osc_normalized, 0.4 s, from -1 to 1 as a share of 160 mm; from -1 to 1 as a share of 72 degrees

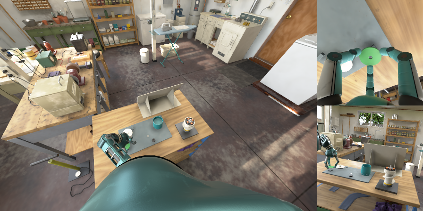R 423 150 900, 0 0 -100, -52 85 0, 53, tips 0 -34 152, 31 18 152, -29 17 152. Base. Camera 103 -19 1713, 60 -16 -78, -26 -97 0

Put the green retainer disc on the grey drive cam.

[0.087, -0.551, 0.407, 0.004, 0.001, -0.121, 0.49, 0.000, 0.000, 0.000, 0.000, 0.000, 0.000, 0.000, 0.000, 0.000, 0.000, 0.000, 0.000]
